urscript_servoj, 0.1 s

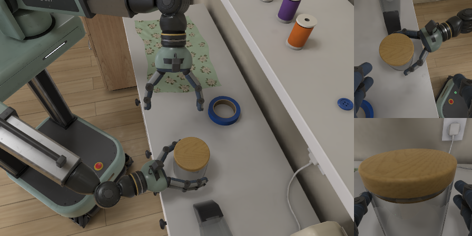R joints -4 67 167 92 -53 -19, 715 73 863, 51 84 -21, 85 -52 0, 121, tips 0 -70 145, 12 68 147, -12 68 147. L joints 8 100 99 30 -85 26, 627 129 1022, 29 -46 -84, -84 -54 0, 119, tips 0 68 145, 12 -67 147, -12 -67 147. Torso joints 632. Camera 831 -211 1550, -28 48 -83, 86 51 1
servoj([-0.0720, 1.1764, 0.167, 1.5978, -0.9219, -0.3332]) # right
rq_move(10) # right
set_thumb([0.000, -0.070, 0.145]) # right
set_index([0.012, 0.068, 0.147]) # right
set_middle([-0.012, 0.068, 0.147]) # right
servoj([0.1388, 1.7369, 0.099, 0.5191, -1.4899, 0.4511]) # left
rq_move(15) # left
set_thumb([0.000, 0.068, 0.145]) # left
set_index([0.012, -0.067, 0.147]) # left
set_middle([-0.012, -0.067, 0.147]) # left
set_torso([0.632])

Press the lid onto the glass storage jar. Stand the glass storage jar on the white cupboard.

servoj([-0.0633, 1.1766, 0.164, 1.5943, -0.9299, -0.3328]) # right
rq_move(12) # right
set_thumb([0.000, 0.069, 0.146]) # left
set_index([0.012, -0.067, 0.146]) # left
